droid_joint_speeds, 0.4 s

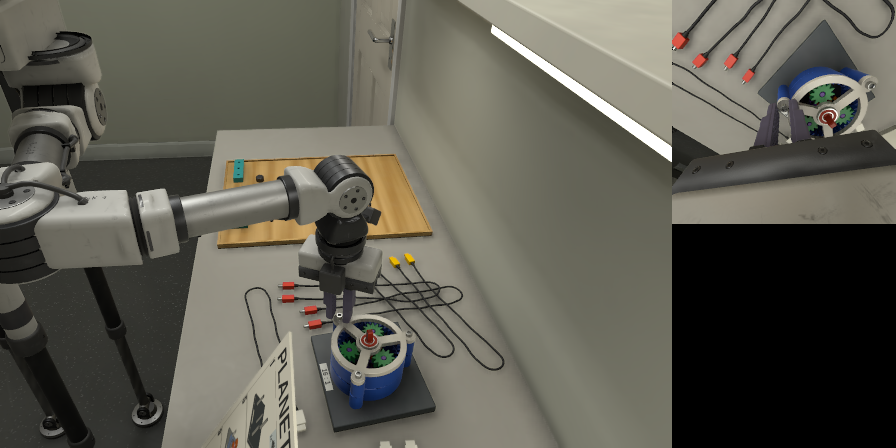R joints 85 92 -91 102 -90 88 -47, 665 -284 94, 1 -1 -100, 90 -43 2, 15. Torso joints 635. Base. Camera 587 -802 641, 11 80 -59, 99 -12 2

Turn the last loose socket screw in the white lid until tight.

[0.00, 0.01, 0.00, 0.01, 0.00, 0.00, -2.07, 0.86, -0.001, 0.000, 0.000, 0.000]
